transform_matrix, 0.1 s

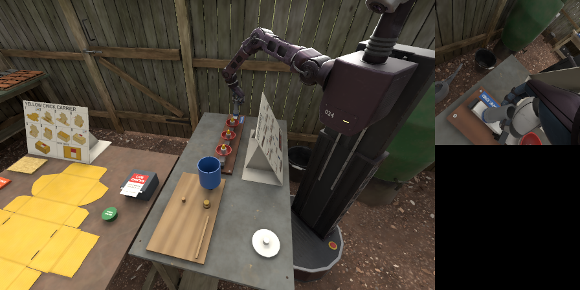R 92 -621 148, 19 -17 -97, -72 64 -25, 17, tips 7 26 103, 20 55 104, 6 57 105, -8 36 47, -18 35 43. Base. Camera 765 279 758, -38 -66 -65, -85 52 -3
matrix: -0.663 -0.724 0.191 0.092 -0.749 0.641 -0.166 -0.621 -0.002 -0.253 -0.967 0.148; gripper: 0.017; thumb: 0.007 0.026 0.103; index: 0.020 0.055 0.104; middle: 0.006 0.057 0.105; ring: -0.008 0.036 0.047; little: -0.018 0.035 0.043
base: 0.000 0.000 0.000

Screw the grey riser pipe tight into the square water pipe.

matrix: -0.656 -0.729 0.193 0.093 -0.755 0.633 -0.172 -0.622 0.003 -0.259 -0.966 0.149; gripper: 0.003; thumb: 0.011 0.033 0.101; index: 0.019 0.052 0.103; middle: 0.006 0.053 0.104
